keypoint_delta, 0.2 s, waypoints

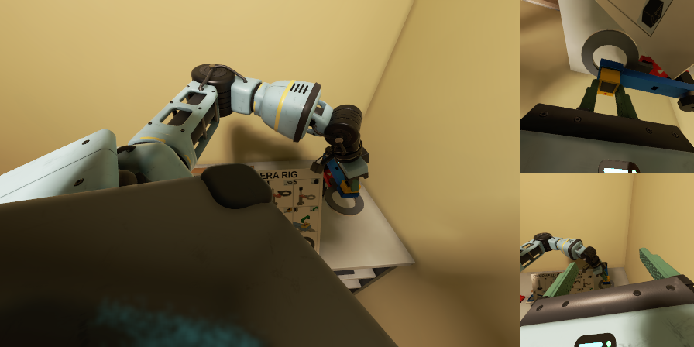R 297 29 33, -2 7 100, 98 -20 3, 110. L 272 375 359, 43 90 4, -7 -1 100, 31. Base. Head 57 43. Camera 1400, 0 69 73, 100 0 0

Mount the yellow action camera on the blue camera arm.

R501500500 L502503501500500467496500529 E499500
